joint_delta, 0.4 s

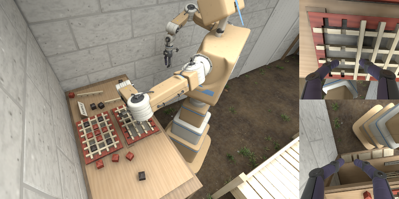R joints 104 14 -110 104 -70 8 40, 360 -136 980, 0 0 -100, -76 65 0, 20, tips 0 -19 146, 0 18 147. L joints 69 73 -87 108 -74 -5 -79, 282 419 890, -5 -11 -99, 92 -38 -1, 45, tips 0 31 146, 0 -30 147. Torso joints 578. Base. Camera -111 870 1718, 37 -58 -73, -84 -55 1

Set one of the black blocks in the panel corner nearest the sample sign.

R500501499498500500498501t500500500i500500500 L457670498559564504559501t500500500i500500500 B500500500
